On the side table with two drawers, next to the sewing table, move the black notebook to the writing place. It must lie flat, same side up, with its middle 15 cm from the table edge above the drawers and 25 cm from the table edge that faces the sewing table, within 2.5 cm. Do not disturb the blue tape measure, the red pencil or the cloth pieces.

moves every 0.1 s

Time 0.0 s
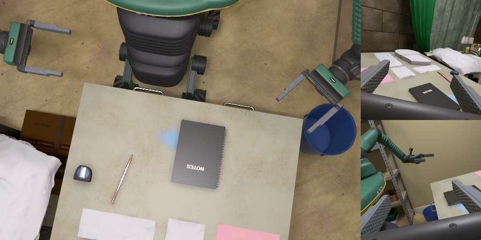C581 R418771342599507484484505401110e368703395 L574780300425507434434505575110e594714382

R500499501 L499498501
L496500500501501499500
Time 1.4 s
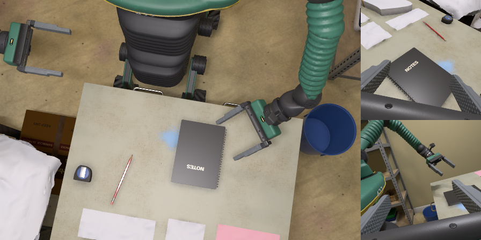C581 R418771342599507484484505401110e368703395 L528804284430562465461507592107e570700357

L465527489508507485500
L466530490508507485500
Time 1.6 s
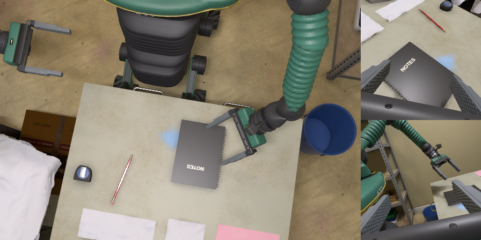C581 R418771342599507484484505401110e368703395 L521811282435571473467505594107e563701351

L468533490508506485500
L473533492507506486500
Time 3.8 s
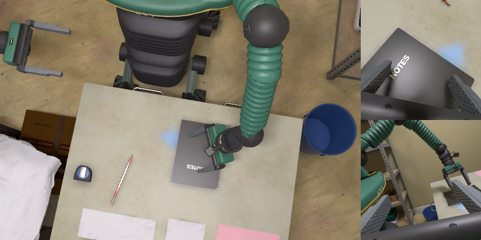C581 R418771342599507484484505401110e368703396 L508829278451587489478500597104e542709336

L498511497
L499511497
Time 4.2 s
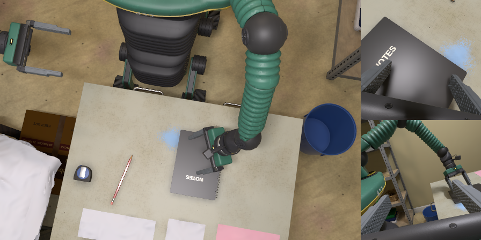C581 R418771342599507484484505401110e368703396 L508833277451587489478500597104e542713334

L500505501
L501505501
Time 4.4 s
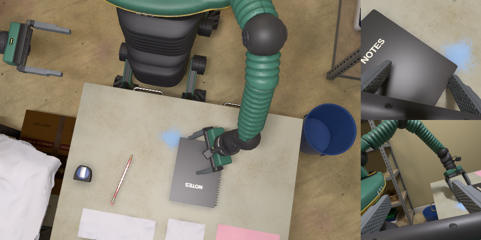C581 R418771342599507484484505401110e368703396 L508835277451587489478500597104e542714333

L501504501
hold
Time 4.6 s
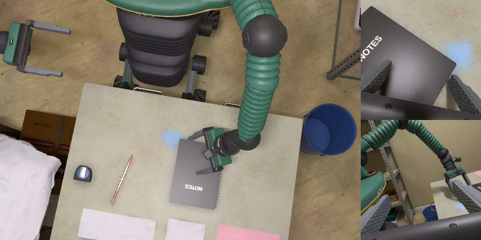C581 R418771342599507484484505401110e368703396 L508836277451587489478500597104e542715333

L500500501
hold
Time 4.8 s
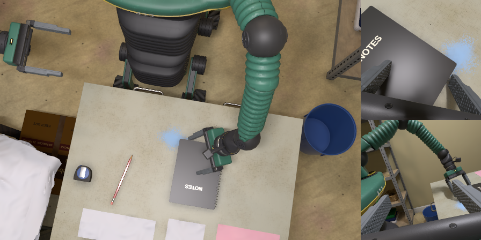C581 R418771342599507484484505401110e368703396 L508836277451587489478500597104e542715333

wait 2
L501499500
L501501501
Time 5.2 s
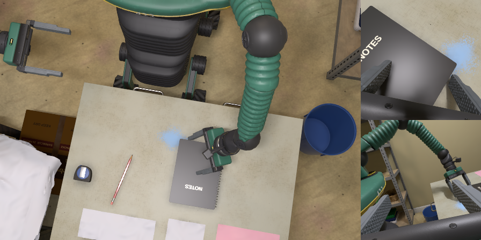C581 R418771342599507484484505401110e368703396 L508836276451587489478500597104e542716333

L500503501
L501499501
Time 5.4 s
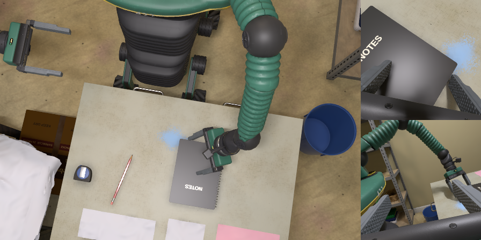C581 R418771342599507484484505401110e368703395 L508837276451586488478501597104e542716333

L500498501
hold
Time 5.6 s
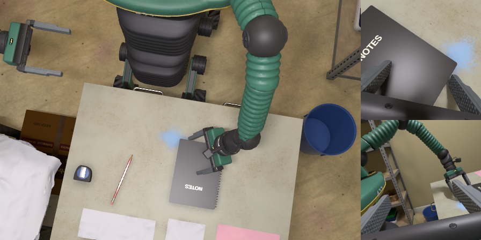C581 R418771342599507484484505401110e368703395 L508837276451587488478500597104e542716333

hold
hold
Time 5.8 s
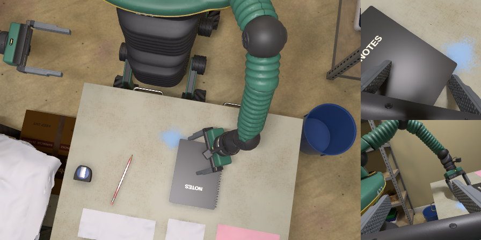C581 R418771342599507484484505401110e368703395 L508836276451587489478500597104e542716333

L501499501
L501498500
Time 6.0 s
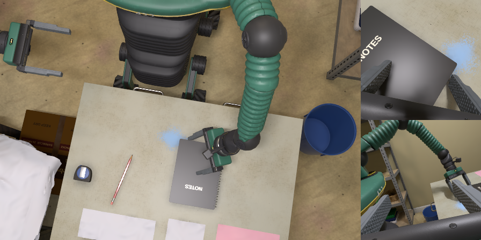C581 R418771342599507484484505401110e368703396 L508836276451587489478500597104e542716333

L499488488500500501500
L496476473500500502500
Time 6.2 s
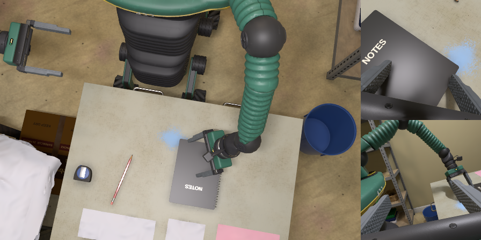C581 R418771342599507484484505401110e368703396 L507833273450586489477500597104e542716333

L496479465499500502500
L496492466499500502500
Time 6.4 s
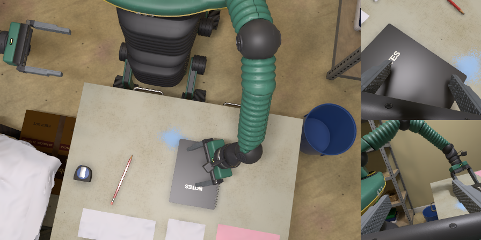C581 R418771342599507484484505401110e368703396 L506830265449585488478500597104e539717331

L497500477
L499500491
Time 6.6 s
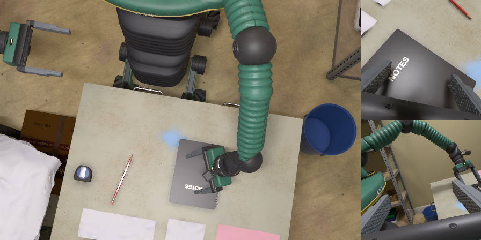C581 R418771342599507484484505401110e368703396 L506830261449585489478500597104e538722329

hold
hold
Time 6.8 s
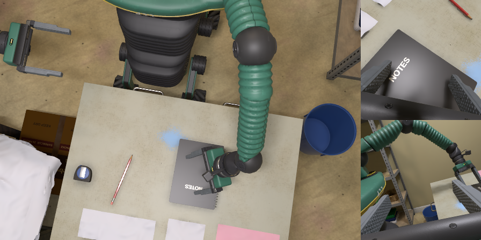C581 R418771342599507484484505401110e368703396 L506830261449585488478500597104e538722329

L500504499
L500509498
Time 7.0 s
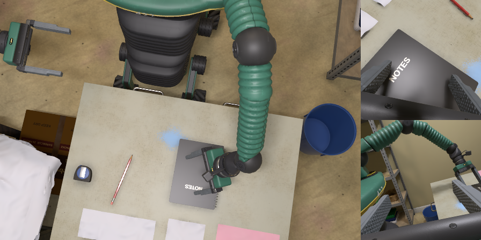C581 R418771342599507484484505401110e368703396 L506832260449585488478500597104e538723329

L500510498
L500507500
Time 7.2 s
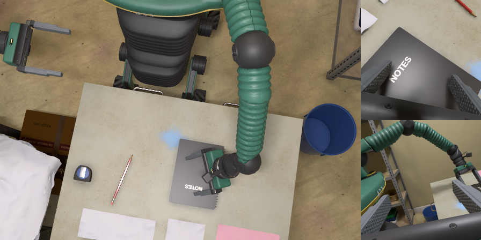C581 R418771342599507484484505401110e368703396 L506834260448585488478500597104e538725328

L500505501
L500505501
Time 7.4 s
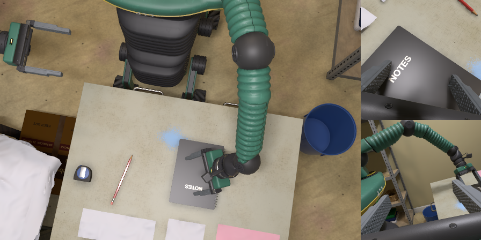C581 R418771342599507484484505401110e368703396 L505835260449585488478500597104e538726328

L501505501
L501505501
